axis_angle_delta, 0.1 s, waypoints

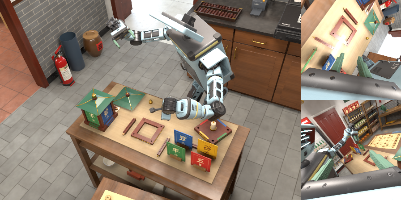R 476 -149 479, -10 98 -18, 96 5 -28, 110. L 478 399 304, -3 -52 -85, -48 -74 47, 40. Base. Camera 911 1457 1609, -23 -66 -72, -91 41 -9

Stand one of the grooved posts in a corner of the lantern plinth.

right position: 0.1 0.0 0.0; rotation: 0.02 -0.11 -0.99 0.1
left position: 0.7 0.5 0.5; rotation: 0.27 0.70 0.66 5.4
base: -0.1 0.0 0.0
